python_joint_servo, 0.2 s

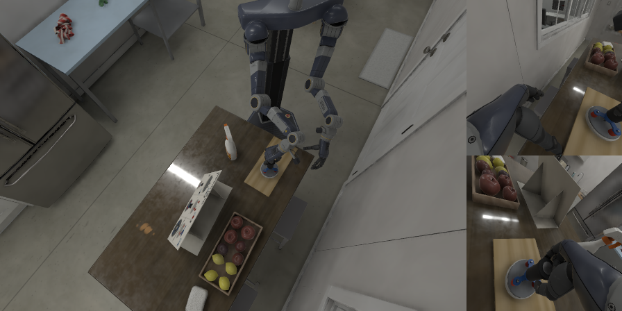R joints 6 63 -39 41 -2 -105 100, 638 -262 133, 0 1 -100, 2 -100 -1, 26, tips 14 18 124, 16 75 125, 7 45 64, -10 42 57, -22 42 52. L joints -29 50 28 55 4 -63 21, 664 -53 133, -6 -61 -79, -99 -8 14, 96, tips 15 12 123, 21 -106 124, 4 -106 125, -13 -107 122, -28 -104 102. Torso joints 736. Base. Camera 1100 -509 1425, -40 4 -92, 22 97 -6
right.servo_j([0.113, 1.102, -0.683, 0.714, -0.033, -1.835, 1.747])
right.gripper.move(0.026)
right.move_thumb(0.014, 0.018, 0.124)
right.move_index(0.016, 0.075, 0.125)
right.move_middle(0.007, 0.045, 0.064)
right.move_ring(-0.010, 0.042, 0.057)
right.move_little(-0.022, 0.042, 0.052)
left.servo_j([-0.499, 0.865, 0.486, 0.958, 0.070, -1.099, 0.375])
left.gripper.move(0.096)
left.move_thumb(0.015, 0.012, 0.123)
left.move_index(0.021, -0.106, 0.124)
left.move_middle(0.004, -0.106, 0.125)
left.move_ring(-0.013, -0.107, 0.122)
left.move_little(-0.028, -0.104, 0.102)
torso.move(0.736)
base.move(0.000, 0.000, 0.000)

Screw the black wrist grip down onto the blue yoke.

right.servo_j([0.172, 1.052, -0.720, 0.847, -0.032, -1.802, 1.599])
right.gripper.move(0.033)
right.move_thumb(0.014, 0.013, 0.124)
right.move_index(0.015, 0.080, 0.125)
right.move_middle(0.007, 0.043, 0.071)
right.move_ring(-0.010, 0.040, 0.062)
right.move_little(-0.021, 0.040, 0.056)
